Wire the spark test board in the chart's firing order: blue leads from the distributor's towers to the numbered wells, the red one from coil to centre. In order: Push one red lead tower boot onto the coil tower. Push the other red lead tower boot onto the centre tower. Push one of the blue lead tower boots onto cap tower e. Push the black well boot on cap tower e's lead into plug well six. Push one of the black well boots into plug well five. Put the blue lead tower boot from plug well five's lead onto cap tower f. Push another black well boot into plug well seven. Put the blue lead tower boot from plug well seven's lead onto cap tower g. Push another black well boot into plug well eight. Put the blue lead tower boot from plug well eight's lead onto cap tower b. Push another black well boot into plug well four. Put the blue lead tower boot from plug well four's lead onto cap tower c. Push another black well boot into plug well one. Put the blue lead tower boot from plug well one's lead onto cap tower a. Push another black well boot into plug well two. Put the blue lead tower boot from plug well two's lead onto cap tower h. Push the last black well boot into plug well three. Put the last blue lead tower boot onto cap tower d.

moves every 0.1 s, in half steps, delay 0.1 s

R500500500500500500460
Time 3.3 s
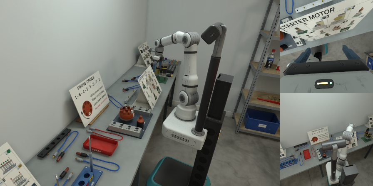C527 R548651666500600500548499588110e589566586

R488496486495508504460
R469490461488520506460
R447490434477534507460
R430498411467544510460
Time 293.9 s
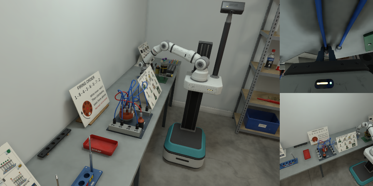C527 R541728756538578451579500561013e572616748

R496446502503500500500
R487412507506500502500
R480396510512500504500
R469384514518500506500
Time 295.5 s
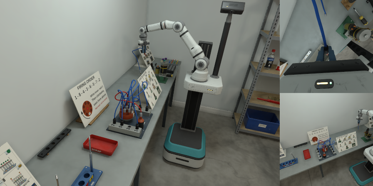C527 R520637773508600504591491539013e595564726

R498384569528530519500
R512392580528534516500
R526402588527540513500
R551426594528546506500
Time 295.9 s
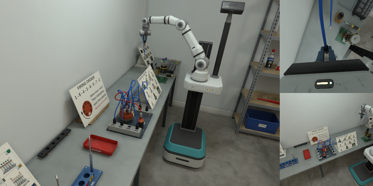C527 R522615788500597522599497515013e601560726

R576452595526552499500
R599486585520554490500
R612516571516554482500
R621540552511552476500
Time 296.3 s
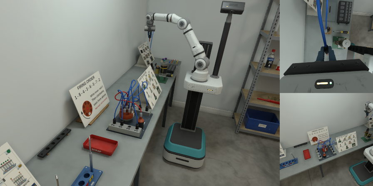C527 R540610806515593534597492478013e605559730

R625552537509548472500
R627558521506544469500
R627558511505542466500
R627554501505538466500
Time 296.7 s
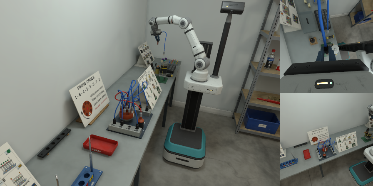C527 R565621812543585529582477447013e609558733

R625552495505534466500
R614542489504530468500
R598532487505524471500
R576516490504518478500
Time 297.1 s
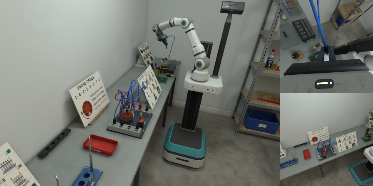C527 R588629810565573521562464431013e612558735

R556504492502512484500
R531498496502506491500
R511498498
hold
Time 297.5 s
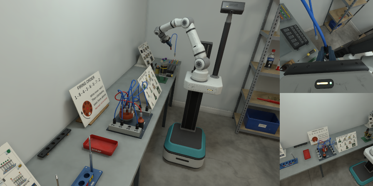C527 R596630810572567518556460427013e614557736

hold
hold
hold
hold
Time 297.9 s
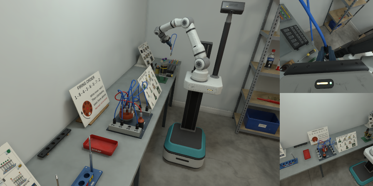C527 R596630810572567518556460427013e614557736

hold
hold
hold
B502500500
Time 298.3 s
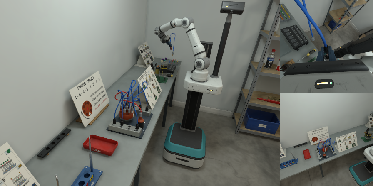C527 R596630810572567518556460427013e614557736

B506500500
B511500500
B516500500
B521500500
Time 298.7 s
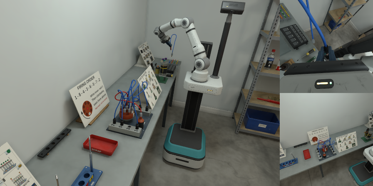C527 R595630806572567518556460427013e612557732

B525500500
B529500500
B533500500
B537500500
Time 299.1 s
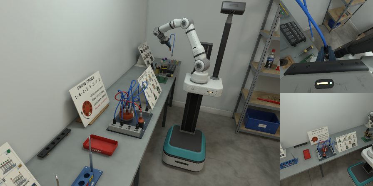C527 R591630795572567518556460427013e609557721

B541500500
B545500500
B549500500
B552500500
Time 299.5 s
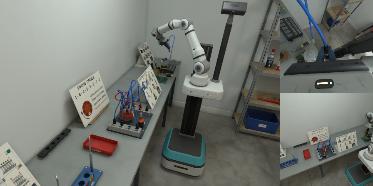C527 R586630778572567518556460427013e604557704

B554500500
B557500500
B560500500
B562500500
